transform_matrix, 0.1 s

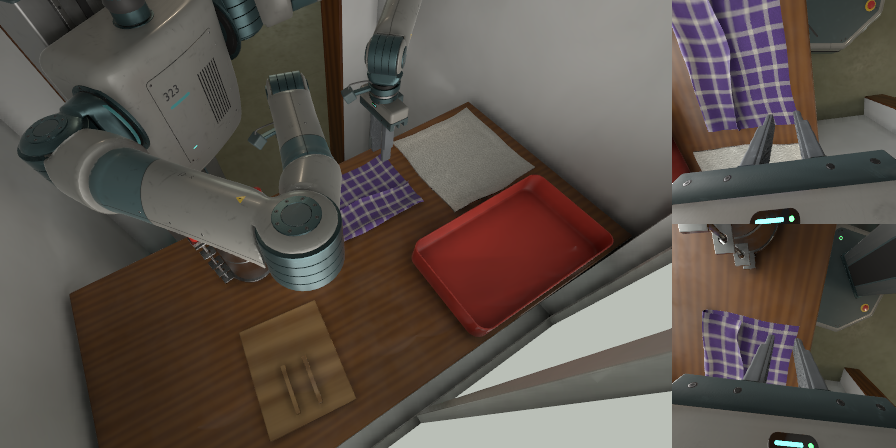R 330 21 850, 3 -6 -100, -81 58 -6, 33. L 462 204 849, 6 -4 -100, -81 59 -7, 33. Base. Camera 636 -409 1527, -24 46 -86, 91 41 -3
right matrix: -0.587 -0.809 0.035 0.330 -0.809 0.584 -0.063 0.021 0.030 -0.065 -0.997 0.850; gripper: 0.033
left matrix: -0.586 -0.808 0.057 0.462 -0.810 0.585 -0.041 0.204 0.000 -0.070 -0.998 0.849; gripper: 0.033
base: 0.000 0.000 0.000

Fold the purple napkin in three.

right matrix: -0.584 -0.812 -0.005 0.323 -0.811 0.584 -0.037 0.026 0.034 -0.017 -0.999 0.850
left matrix: -0.586 -0.810 0.010 0.455 -0.810 0.586 -0.010 0.210 0.002 -0.014 -1.000 0.850
